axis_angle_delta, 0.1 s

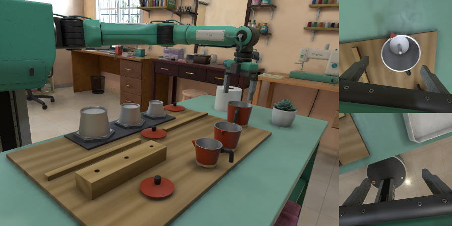R 381 -196 267, 1 0 -100, 0 -100 0, 110. L 613 664 141, 0 -1 -100, 99 -15 0, 110. Base. Camera 1099 -144 337, -69 65 -31, 67 74 6

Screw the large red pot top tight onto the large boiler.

right position: 0.0 0.0 0.0
left position: 1.1 1.0 -0.8; rotation: 0.23 0.04 0.97 2.0
base: 0.0 0.0 0.0
